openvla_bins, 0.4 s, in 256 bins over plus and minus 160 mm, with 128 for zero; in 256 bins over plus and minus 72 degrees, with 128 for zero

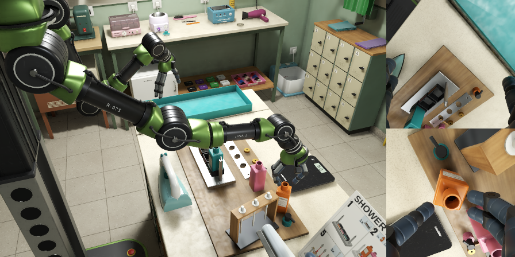R 331 183 1152, -4 81 58, -100 -3 -3, 40, tips 0 -29 146, 12 28 147, -12 28 147. L -109 -184 1457, 3 81 59, 56 -51 66, 126, tips 0 75 145, 12 -74 147, -12 -74 147. Base. Camera 1006, -3 -80 -59

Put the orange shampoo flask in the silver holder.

128 139 138 127 128 128 81 128 128 128 128 128 128 128 128 128 128 128 128 128 128 128 255 128 128 128 128 128 128 128 128 128 128 128 128
